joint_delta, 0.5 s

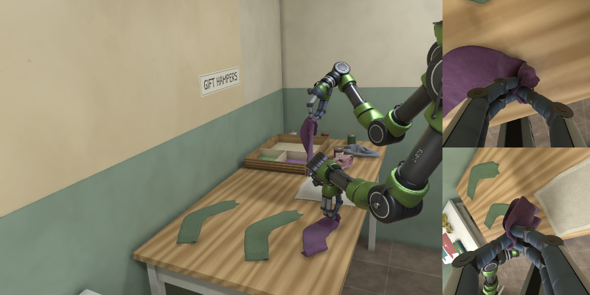R joints 40 36 97 82 -115 128, 560 -414 1152, 20 41 -89, -39 -80 -46, 0, tips 0 -14 142, 12 0 144, -12 -1 146. L joints -42 21 74 39 -82 106, 432 -197 826, 0 -2 -100, -43 -90 2, 0, tips 0 10 144, 12 -5 147, -12 -4 146. Torso joints 652. Base. Camera 163 1040 1500, 49 -82 -29, -87 -49 -8

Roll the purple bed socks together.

R500500500500500499500t500517492i500486492m500483490 L564466674529382569500t500477487i500519490m500518490 B500500500
